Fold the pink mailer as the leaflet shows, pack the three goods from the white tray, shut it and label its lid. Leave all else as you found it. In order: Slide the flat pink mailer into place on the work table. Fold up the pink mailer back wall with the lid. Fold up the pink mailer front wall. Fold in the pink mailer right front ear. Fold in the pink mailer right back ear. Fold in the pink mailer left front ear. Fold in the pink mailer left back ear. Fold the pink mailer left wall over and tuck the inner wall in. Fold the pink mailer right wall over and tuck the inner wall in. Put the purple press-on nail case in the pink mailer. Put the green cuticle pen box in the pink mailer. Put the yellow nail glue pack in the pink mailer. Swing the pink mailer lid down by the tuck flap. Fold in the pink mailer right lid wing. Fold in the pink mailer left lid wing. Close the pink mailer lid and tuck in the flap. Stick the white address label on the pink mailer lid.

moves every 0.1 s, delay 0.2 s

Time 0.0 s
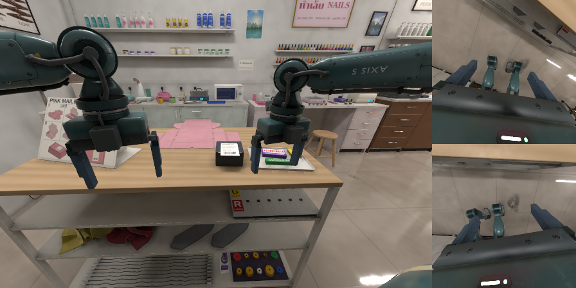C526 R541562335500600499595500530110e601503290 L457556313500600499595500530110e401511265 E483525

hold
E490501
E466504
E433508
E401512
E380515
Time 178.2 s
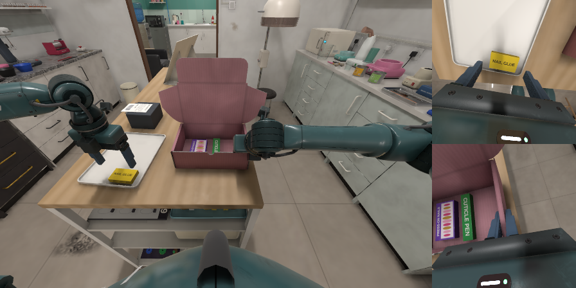C542 R528596347500576565600501499009e602550299 L429593325500600500599500487089e378529270 E500541

L500519500
L500514500
L500507501
L500502500
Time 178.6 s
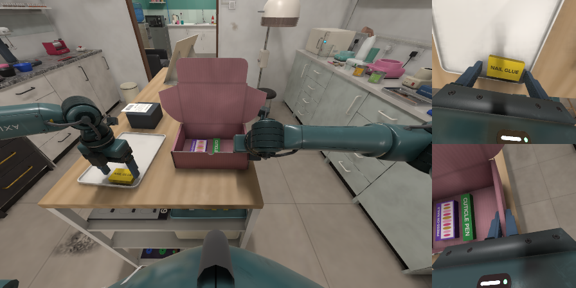C542 R528596347500576565600501499009e602550299 L429604324500600500599500487089e378533271 E500541

hold
L500500500500501500497
hold
hold
hold
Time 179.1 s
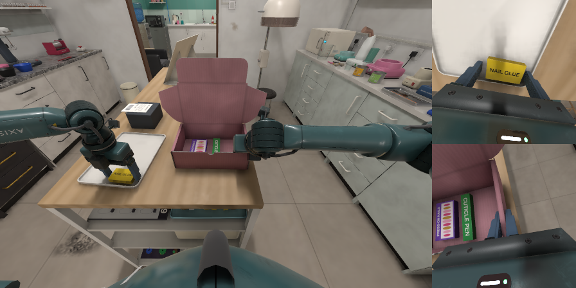C542 R528596347500576565600501499009e602550299 L429606324500600500599500486089e378534271 E500541

hold
L500500501500499500497
hold
L500500500500500500497
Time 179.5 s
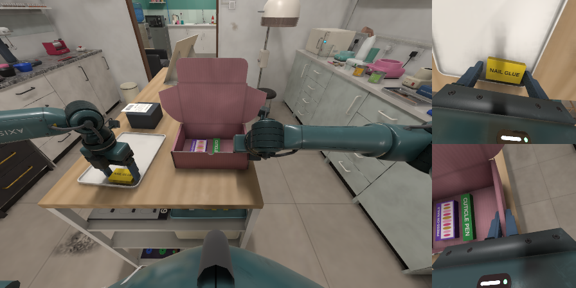C542 R528596347500576565600501499009e602550299 L429606324500600500599500486086e378534271 E500541

hold
L500500500500500500497
hold
L500500500500500500497
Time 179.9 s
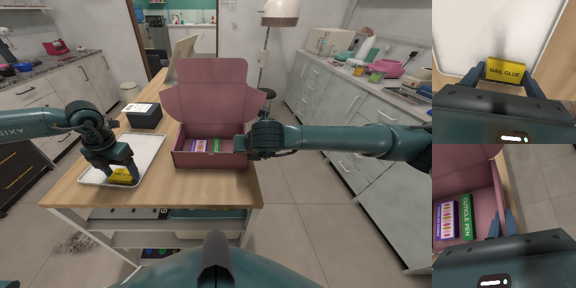C542 R528596347500576565600501499009e602550299 L429606324500600500599500487080e378534271 E500541

hold
L500500500500500500497
hold
L500500501500500500497
L500500501500500500497
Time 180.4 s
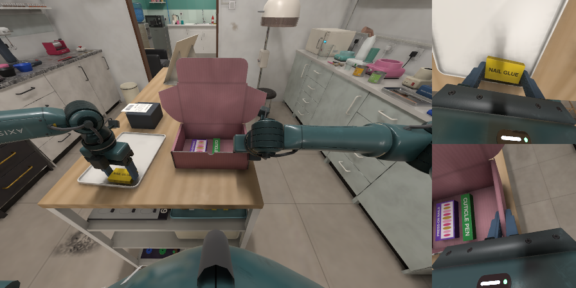C542 R528596347500576565600501499009e602550299 L429606324500600500599500487074e378534271 E500541

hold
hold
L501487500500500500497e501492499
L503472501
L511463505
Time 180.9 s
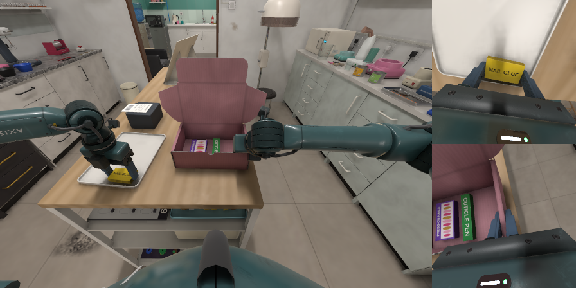C542 R528596347500576565600501499009e602550299 L429605324500600500599500487074e378534271 E500541

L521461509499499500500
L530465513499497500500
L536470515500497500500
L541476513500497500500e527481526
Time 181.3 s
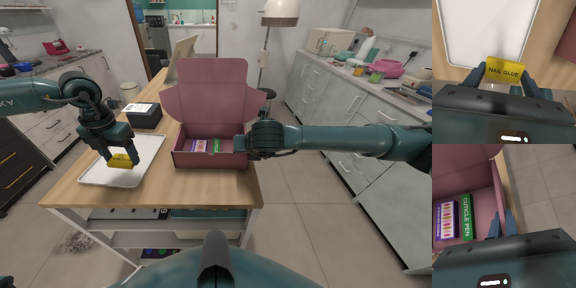C542 R528596347500576565600501499009e602550299 L435589327500600500599500488074e381527274 E500541

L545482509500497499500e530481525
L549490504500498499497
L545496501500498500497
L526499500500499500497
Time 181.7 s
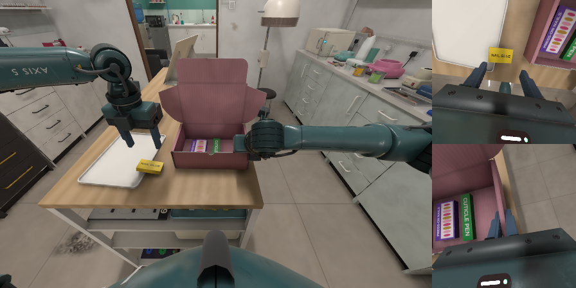C542 R528596347500576565600501499009e602550299 L454580332500600500600500492070e393519285 E500541

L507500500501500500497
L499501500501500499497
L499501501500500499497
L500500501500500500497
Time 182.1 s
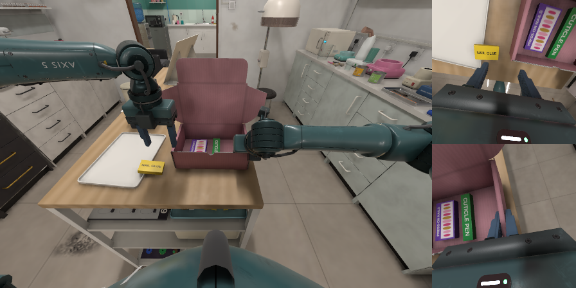C542 R528596347500576565600501499009e602550299 L463579332500600500600500494064e401517291 E500541

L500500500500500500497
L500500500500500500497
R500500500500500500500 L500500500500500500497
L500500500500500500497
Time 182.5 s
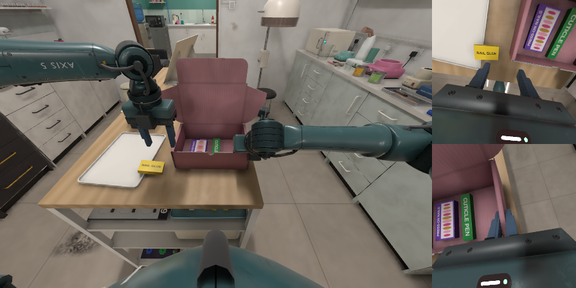C542 R528596347500576565600501499009e602550299 L463579332500600500600500494058e400517291 E500541

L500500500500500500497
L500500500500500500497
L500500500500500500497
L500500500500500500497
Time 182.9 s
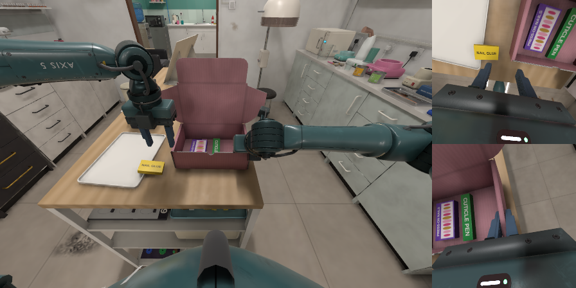C542 R528596347500576565600501499009e602550298 L463579332500600500600500494052e400517291 E500541

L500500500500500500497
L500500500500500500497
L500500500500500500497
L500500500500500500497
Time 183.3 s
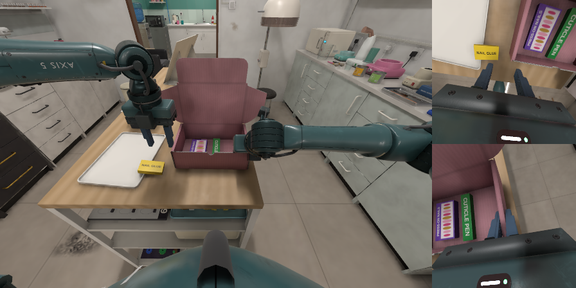C542 R528596347500576565600501499009e602550298 L463579331500600500600500494046e400517291 E500541

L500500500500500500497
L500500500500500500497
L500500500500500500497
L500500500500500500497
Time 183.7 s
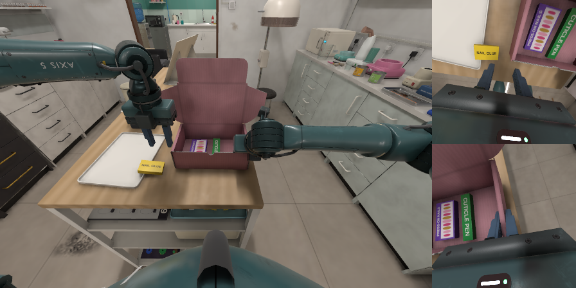C542 R528596347500576565600501499009e602550298 L463579331500600500600500494040e400517291 E500541

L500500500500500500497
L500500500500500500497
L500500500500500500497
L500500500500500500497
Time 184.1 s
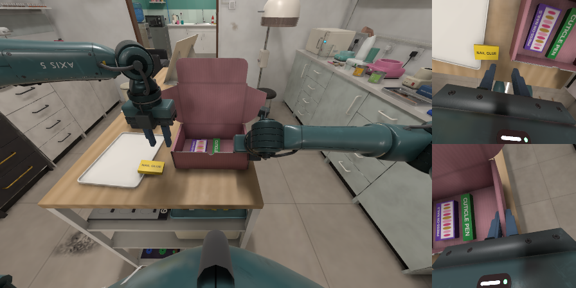C542 R528596347500576565600501499009e602550298 L463579331500600500600500494034e400517291 E500541

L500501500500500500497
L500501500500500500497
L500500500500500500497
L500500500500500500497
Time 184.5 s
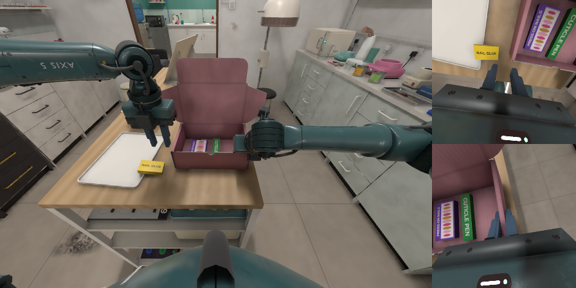C542 R528596347500576565600501499009e602550298 L463579331500600500600500494028e400517291 E500541

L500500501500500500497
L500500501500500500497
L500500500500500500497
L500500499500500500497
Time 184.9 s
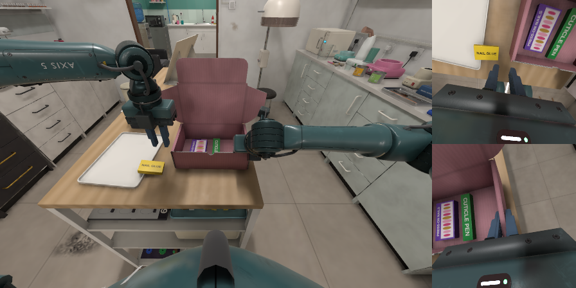C542 R528596347500576565600501499009e602550298 L463579332500600500600500494022e400517291 E500541

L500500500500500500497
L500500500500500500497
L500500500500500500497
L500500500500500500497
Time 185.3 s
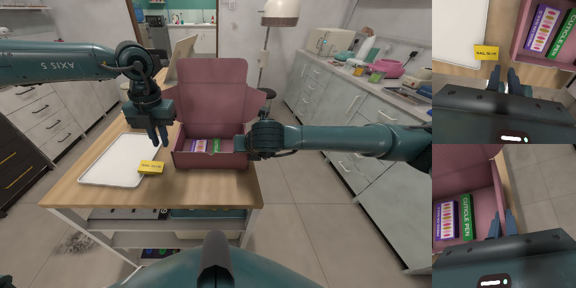C542 R528596347500576565600501499009e602550298 L463579332500600500600500494016e400517291 E500541

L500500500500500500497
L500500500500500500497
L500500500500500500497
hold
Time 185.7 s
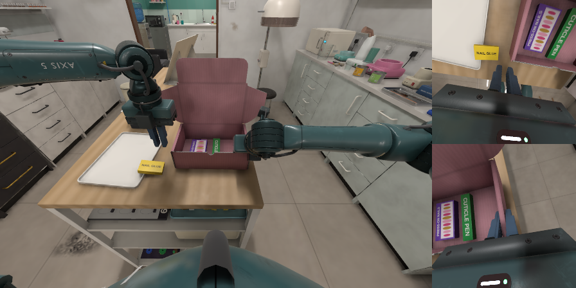C542 R528596347500576565600501499009e602550298 L463579332500600500600500494009e400517291 E500541

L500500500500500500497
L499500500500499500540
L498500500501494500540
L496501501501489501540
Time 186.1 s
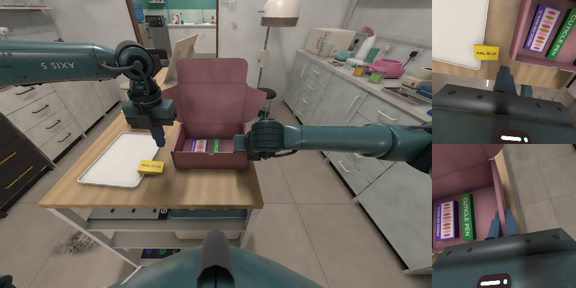C542 R528596347500576565600501499009e602550298 L463579332500600500600500494000e400517291 E500541

L495501501501486501540
L494501501501483501540
L493501501501482501540
L493501501501482501534
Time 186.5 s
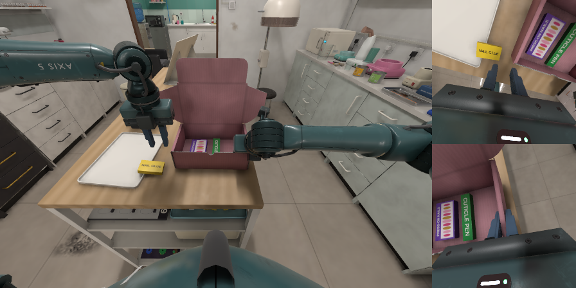C542 R528596347500576565600501499009e602550298 L461579332499600502599501512032e400517290 E500541

L494501501501482501500
L494501501501483501500e500494497
L494501501501483502500
L494502500502483502500
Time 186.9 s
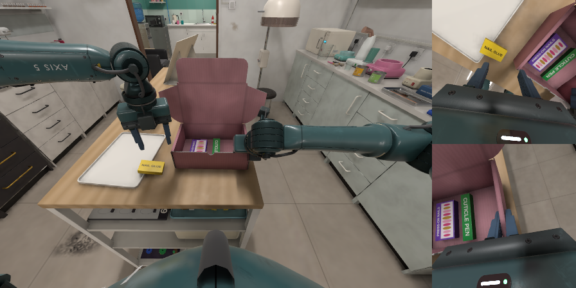C542 R528596347500576565600501499009e602550298 L458580332496600502592502538068e399516289 E500541

L494502500502482501500
L494502501501483501500
L495503501501483501500
L495504500501482501500
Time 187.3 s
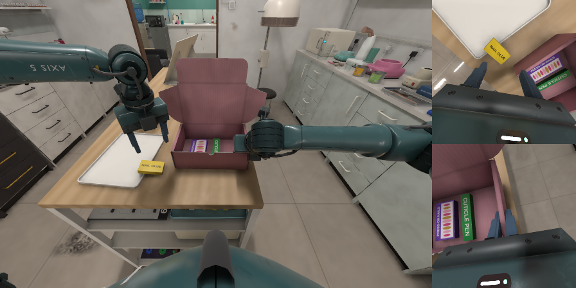C542 R528596347500576565600501499009e602550298 L456581333493600503579503562070e399515288 E500541

L496504500501482501500
L496505500501483501500
L497506500502483501500
L498507500502482502500e504496501
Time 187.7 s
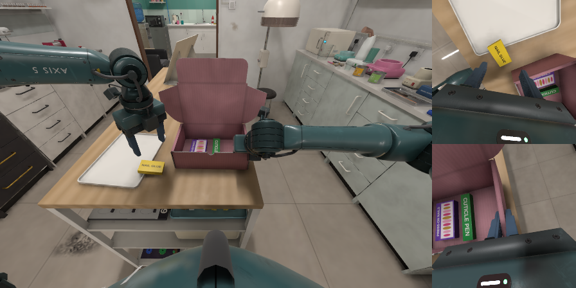C542 R528596347500576565600501499009e602550298 L454582333491600503559503581070e399515288 E500541

L499508500501482502500e506496503
L500508500501483501500e505499503
L500510500501483501500
L501510500501483501500
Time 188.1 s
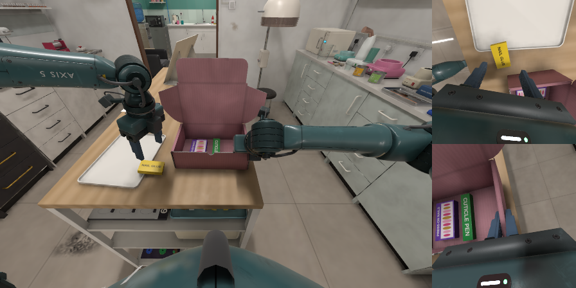C542 R528596347500576565600501499009e602550298 L453586333487599502535503594070e400514289 E500541

L501511500501482501500
L501510500502483501500
L501508500502486501500
L501506500501490500500
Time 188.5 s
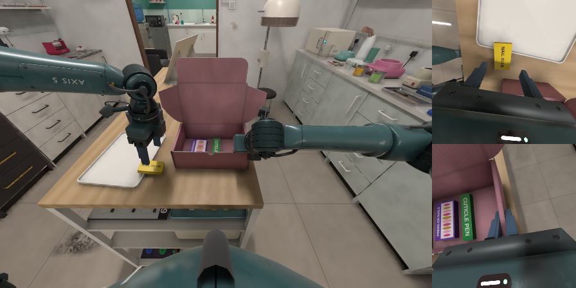C542 R528596347500576565600501499009e602550298 L453590333485599500509502600070e402514291 E500541

L500504500500494500500
hold
hold
L498511500500500500496
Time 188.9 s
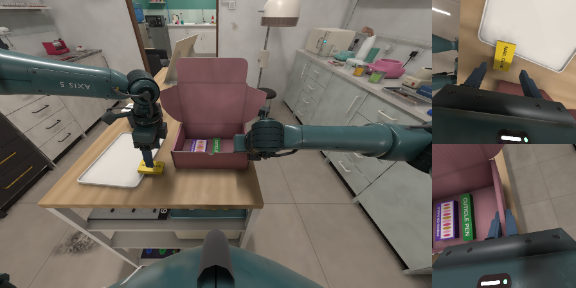C542 R528596347500576565600501499009e602550298 L453592333485599499495500600070e404515292 E500541

L496522499500499500500
L495525499
L496522500e500506503
L498518500
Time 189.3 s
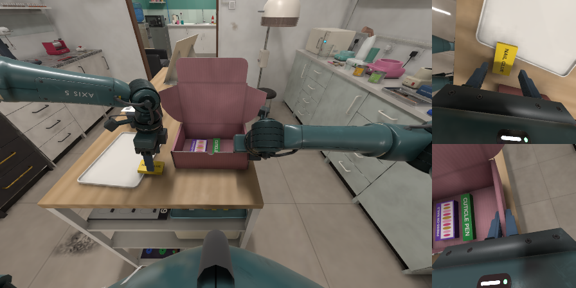C542 R528596347500576565600501499009e602550298 L452598332485599499494501600066e403517293 E500541

L499512500
L498507500
L499502500
hold
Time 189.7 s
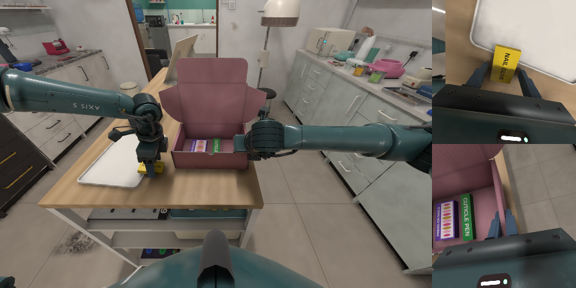C542 R528596347500576565600501499009e602550298 L451605332485599499495501600066e403520294 E500541

L500499500500499500497
hold
L500500500500500500497
hold
